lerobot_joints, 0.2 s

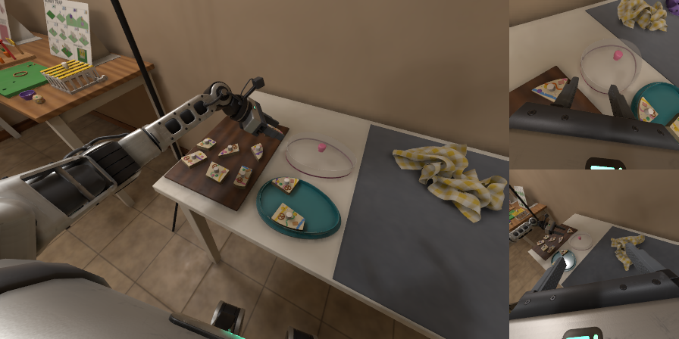R joints -15 60 72 119 -70 90 -15, 325 -406 385, 75 49 -44, 54 -84 0, 110. L joints 50 29 -45 69 -92 57 -49, 608 99 91, 35 -72 -60, -90 -44 1, 56. Torso joints 406. Base. Head 17 49. Camera 114 23 475, 62 19 -76, 29 -96 0
{"right_j1.pos": -14.6, "right_j2.pos": 59.8, "right_j3.pos": 72.4, "right_j4.pos": 119.5, "right_j5.pos": -69.7, "right_j6.pos": 90.2, "right_j7.pos": -15.2, "right_grip.pos": 100, "left_j1.pos": 50.4, "left_j2.pos": 28.6, "left_j3.pos": -45.0, "left_j4.pos": 68.7, "left_j5.pos": -92.1, "left_j6.pos": 56.6, "left_j7.pos": -49.3, "left_grip.pos": 51, "t1.pos": 405.7, "forward.pos": 0.0, "left.pos": 0.0, "turn_left.pos": 0.0, "pan.pos": 16.9, "tilt.pos": 49.3}

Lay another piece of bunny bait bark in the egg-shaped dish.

{"right_j1.pos": -14.6, "right_j2.pos": 59.8, "right_j3.pos": 72.4, "right_j4.pos": 119.4, "right_j5.pos": -69.7, "right_j6.pos": 90.2, "right_j7.pos": -15.2, "right_grip.pos": 100, "left_j1.pos": 54.2, "left_j2.pos": 25.1, "left_j3.pos": -45.1, "left_j4.pos": 58.8, "left_j5.pos": -95.5, "left_j6.pos": 51.8, "left_j7.pos": -46.7, "left_grip.pos": 51, "t1.pos": 405.7, "forward.pos": 0.0, "left.pos": 0.0, "turn_left.pos": 0.0, "pan.pos": 16.8, "tilt.pos": 49.3}
